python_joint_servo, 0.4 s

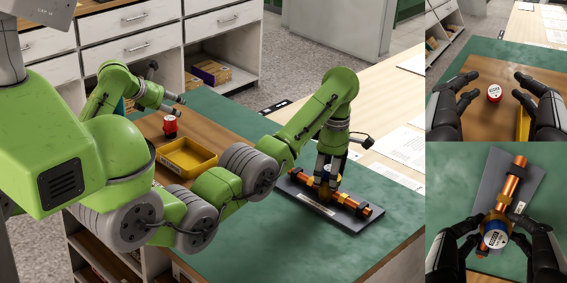R joints 2 53 33 28 118 150 -84, 682 -214 928, 1 0 -100, -94 -35 -1, 37, tips 18 -27 146, 18 26 146, -18 26 146, -18 -26 146. L joints 10 -28 84 77 30 -97 120, 603 285 978, 78 13 -62, 17 -99 1, 61, tips 18 39 147, 18 -39 147, -18 -38 147, -18 38 147. Torso joints 580. Base. Camera -313 -815 1727, 60 61 -52, 71 -71 -1
right.servo_j([0.029, 0.929, 0.569, 0.495, 2.059, 2.625, -1.470])
right.gripper.move(0.037)
right.move_thumb(0.018, -0.027, 0.146)
right.move_index(0.018, 0.026, 0.146)
right.move_middle(-0.018, 0.026, 0.146)
right.move_ring(-0.018, -0.026, 0.146)
left.servo_j([0.171, -0.488, 1.469, 1.336, 0.521, -1.690, 2.088])
left.gripper.move(0.061)
left.move_thumb(0.018, 0.039, 0.147)
left.move_index(0.018, -0.039, 0.147)
left.move_middle(-0.018, -0.038, 0.147)
left.move_ring(-0.018, 0.038, 0.147)
torso.move(0.580)
base.move(0.000, 0.000, 0.000)

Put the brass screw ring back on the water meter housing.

right.servo_j([0.026, 0.942, 0.492, 0.566, 2.025, 2.658, -0.528])
right.gripper.move(0.022)
right.move_thumb(0.017, -0.005, 0.137)
right.move_index(0.024, -0.004, 0.134)
right.move_middle(-0.012, -0.004, 0.134)
right.move_ring(-0.012, 0.004, 0.133)
left.servo_j([0.171, -0.494, 1.456, 1.342, 0.513, -1.673, 2.080])
left.move_ring(-0.018, 0.039, 0.147)
torso.move(0.586)
